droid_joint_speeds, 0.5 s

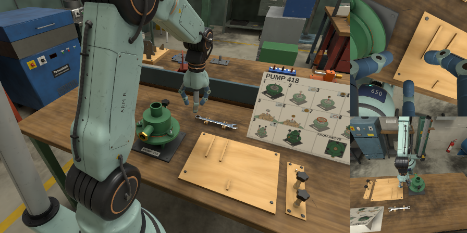R joints 5 9 107 1 56 89, 427 -38 199, 1 1 -100, -9 -100 -1, 50, tips 0 -33 146, 28 16 146, -29 17 146. Torso joints 273. Base. Camera -199 -261 653, 71 35 -61, 43 -90 -2

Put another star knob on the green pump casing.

[0.62, 0.15, -0.01, 0.11, -0.13, -2.10, 0.65, 0.000, 0.000, 0.000, 0.000, 0.000, 0.000, 0.000, 0.000, 0.000, 0.000, 0.000, 0.000, 0.000]
